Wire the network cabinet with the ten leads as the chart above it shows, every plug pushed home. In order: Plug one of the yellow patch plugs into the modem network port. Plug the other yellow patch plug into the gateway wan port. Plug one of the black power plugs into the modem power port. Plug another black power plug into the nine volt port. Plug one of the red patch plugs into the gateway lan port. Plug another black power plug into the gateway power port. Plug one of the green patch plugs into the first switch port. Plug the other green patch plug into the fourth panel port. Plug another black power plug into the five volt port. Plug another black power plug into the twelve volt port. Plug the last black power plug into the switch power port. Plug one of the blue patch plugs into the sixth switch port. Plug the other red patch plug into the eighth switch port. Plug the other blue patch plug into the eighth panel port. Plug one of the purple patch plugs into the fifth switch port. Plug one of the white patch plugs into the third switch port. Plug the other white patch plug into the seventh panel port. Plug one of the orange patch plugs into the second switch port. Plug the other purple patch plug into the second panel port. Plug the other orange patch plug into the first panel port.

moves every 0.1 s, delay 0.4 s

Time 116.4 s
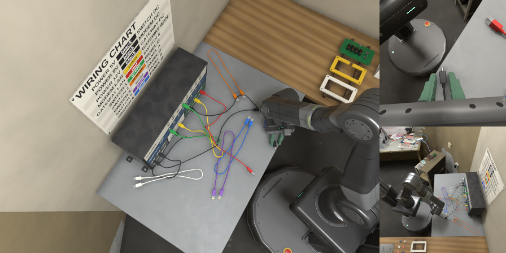C572 R588776319505587452400501491023e603645303

hold
hold
hold
R501490501
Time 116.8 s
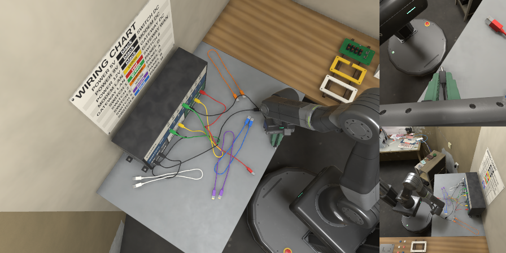C572 R588776319505587452400501491012e603645303

R501479504500501501500
R502465507500503501500
R502454508500504500500
R501446507500504499500
R498442505499505500500
R494442501499509500500
R490444497500514500500
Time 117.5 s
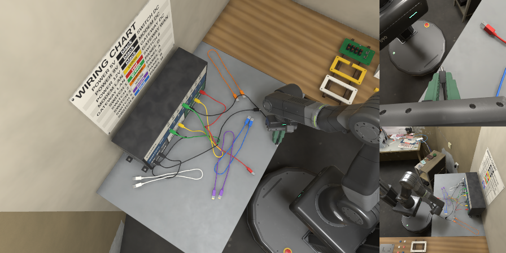C572 R588765322502588452400500494012e611639296

R488449494500521500500
R486454492499527500500
R483459490499530500500
R479462487499529500500
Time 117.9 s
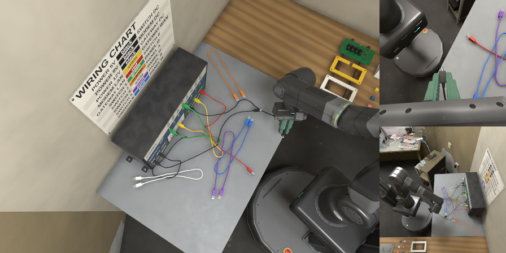C572 R586741323497588452400500506012e622631284

R470468482500526500500
R461475478500524500500
R457488477500525501500
R457500479500528501500
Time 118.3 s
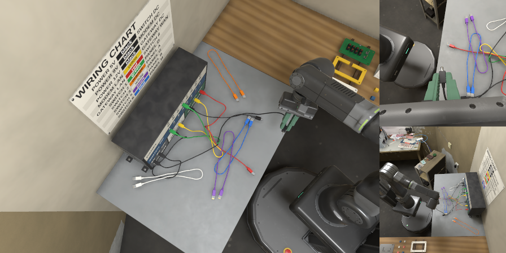C572 R578720319477588458413500549012e632627271

R461508481500530501500
R465511483500531501500
R468512484500532501500
R471512486500532500500
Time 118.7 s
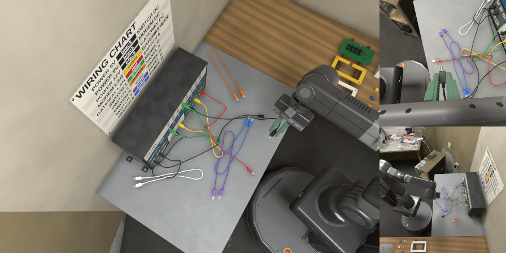C572 R561714310463588470437500578012e638626262

R476510488500526500500
R481508491501519500500
R484507492501517500500
R484506492500516501500
